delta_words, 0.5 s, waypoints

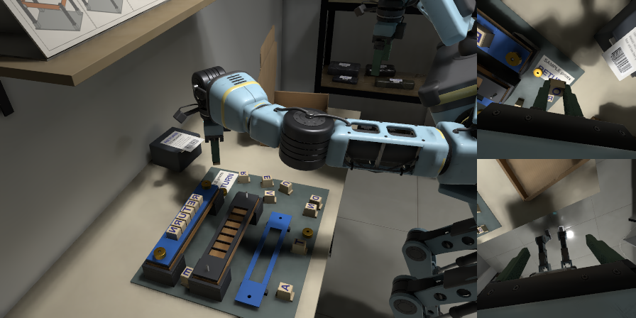R 385 419 1028, 0 100 0, 50 0 87, 110. L -88 585 847, -2 100 0, -8 0 100, 26. Base. Camera 694, -3 58 81, 100 4 0

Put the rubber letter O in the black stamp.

R right 0 tipaway 0 L right 48 up 10 near 135 tipaway 1 ccw 50 close 4
